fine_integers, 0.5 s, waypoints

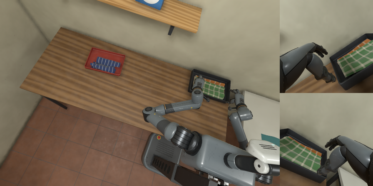R 576 -151 164, 41 10 -91, 91 3 41, 80, tips 17 -2 124, 28 94 125, 6 95 125, -13 41 66. L 567 125 165, 41 -9 -91, -91 -3 -41, 80, tips 17 2 124, 28 -94 125, 6 -95 124, -13 -40 67. Base. Camera -64 500 1146, 35 3 -94, 37 -92 11
57623,-15114,16419,19744,20698,5242,8017,1675,-195,12401,2792,9450,12522,560,9494,12497,-1315,4063,6618,56666,12519,16495,-20377,20093,-5381,7990,1654,177,12361,2793,-9435,12461,560,-9490,12450,-1308,-3997,6683,0,0,0

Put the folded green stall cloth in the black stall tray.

51335,-15753,17914,19035,19673,6294,8001,1689,-123,12402,2797,9415,12514,560,9492,12508,-1328,4058,6606,50617,14925,18117,-19349,19536,-6467,7998,1668,167,12365,2815,-9489,12455,560,-9510,12450,-1317,-4034,6677,0,0,-5
